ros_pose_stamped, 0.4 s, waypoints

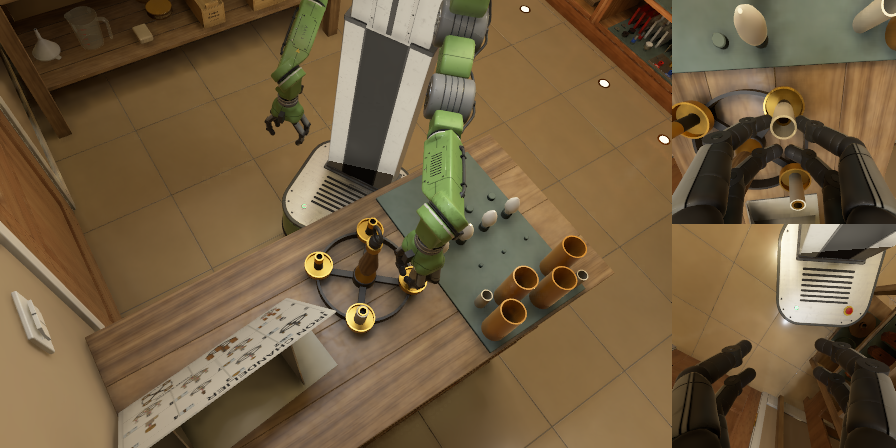R 172 -185 702, 0 0 -100, -8 100 0, 70, tips 18 -43 147, 18 43 147, -18 43 147, -18 -43 147. L 543 347 962, 0 -1 -100, 58 82 0, 22, tips 18 18 147, 18 -20 147, -18 -9 144, -18 9 144. Base. Camera 1074 333 2029, -46 -16 -88, -46 88 8
right_pose: {position: {x: 0.1721, y: -0.1848, z: 0.7018}, orientation: {x: -0.041, y: 0.999, z: -0.002, w: 0.001}}
right_gripper: {position: 0.0699}
right_thumb: {thumb_x: 0.0184, thumb_y: -0.0434, thumb_z: 0.1469}
right_index: {index_x: 0.0184, index_y: 0.0425, index_z: 0.1468}
right_middle: {middle_x: -0.0184, middle_y: 0.0425, middle_z: 0.1468}
right_ring: {ring_x: -0.0184, ring_y: -0.0425, ring_z: 0.1468}
left_pose: {position: {x: 0.5429, y: 0.3475, z: 0.9620}, orientation: {x: 0.303, y: 0.953, z: -0.003, w: 0.002}}
left_gripper: {position: 0.0221}
left_thumb: {thumb_x: 0.0183, thumb_y: 0.0182, thumb_z: 0.1468}
left_index: {index_x: 0.0184, index_y: -0.0199, index_z: 0.1469}
left_middle: {middle_x: -0.0184, middle_y: -0.0086, middle_z: 0.1443}
left_ring: {ring_x: -0.0184, ring_y: 0.0089, ring_z: 0.1437}
base: {forward: 0.0000, left: 0.0000, turn_left: 0.000}

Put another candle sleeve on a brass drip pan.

right_gripper: {position: 0.0701}
right_thumb: {thumb_x: 0.0184, thumb_y: -0.0432, thumb_z: 0.1469}
right_index: {index_x: 0.0184, index_y: 0.0429, index_z: 0.1468}
right_middle: {middle_x: -0.0184, middle_y: 0.0429, middle_z: 0.1468}
right_ring: {ring_x: -0.0184, ring_y: -0.0429, ring_z: 0.1468}
left_pose: {position: {x: 0.5422, y: 0.3474, z: 0.9361}, orientation: {x: 0.302, y: 0.953, z: -0.002, w: 0.003}}
left_gripper: {position: 0.0069}
left_thumb: {thumb_x: 0.0183, thumb_y: 0.0157, thumb_z: 0.1458}
left_index: {index_x: 0.0184, index_y: -0.0144, index_z: 0.1454}
left_middle: {middle_x: -0.0184, middle_y: -0.0084, middle_z: 0.1444}
left_ring: {ring_x: -0.0184, ring_y: 0.0090, ring_z: 0.1436}
base: {forward: 0.0000, left: 0.0001, turn_left: 0.000}
